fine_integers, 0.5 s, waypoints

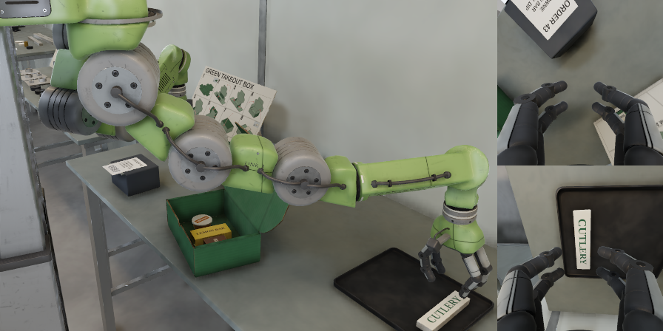R 672 -370 899, 10 -3 -99, -27 96 -6, 53, tips 19 -34 146, 18 35 146, -18 34 147, -18 -35 146. L 338 456 939, 0 0 -100, 48 88 0, 40, tips 18 28 146, 18 -28 147, -18 -28 146, -18 28 147. Base. Camera -29 -937 1522, 36 83 -42, 92 -39 1
67230,-36964,89873,-4226,30177,-729,5304,1900,-3437,14623,1842,3467,14607,-1842,3421,14652,-1842,-3453,14619,33777,45592,93873,-7706,-30410,31,3955,1838,2784,14628,1842,-2771,14681,-1842,-2761,14648,-1842,2779,14658,0,0,0

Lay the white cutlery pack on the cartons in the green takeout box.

67384,-36952,84605,-4195,29901,-904,4337,1827,-3065,14628,1842,3117,14607,-1842,2958,14607,-1842,-2970,14572,33832,45560,93868,-7708,-30404,36,3992,1838,2806,14632,1842,-2751,14688,-1842,-2757,14629,-1842,2841,14683,18,-7,0
